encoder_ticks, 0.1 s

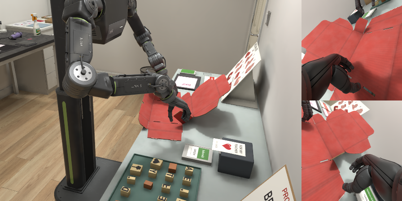R joints 24 51 -53 109 38 -46 17, 464 -170 883, 3 1 -100, 82 57 3, 39, tips 13 13 105, 18 65 105, 4 65 105, -11 66 102, -23 68 92. L joints 10 46 -59 120 3 -57 50, 360 120 835, 0 0 -100, -93 36 0, 39, tips 12 -13 104, 17 -65 105, 4 -65 105, -11 -66 102, -24 -68 92. Torso joints 835. Base. Camera 590 -1135 1430, -22 87 -44, 96 27 5
2320,2624,1450,3289,2476,1524,2245,39,13,13,105,18,65,105,4,65,105,-11,66,102,-23,68,92,2159,2567,1375,3410,2081,1397,2620,39,12,-13,104,17,-65,105,4,-65,105,-11,-66,102,-24,-68,92,835,0,0,2048

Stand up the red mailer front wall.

2335,2546,1455,3253,2383,1375,2353,39,13,13,105,18,65,105,4,65,104,-10,66,102,-23,68,92,2141,2596,1387,3407,2079,1425,2633,40,12,-13,104,17,-65,105,4,-65,105,-11,-66,102,-24,-68,92,835,0,0,2048
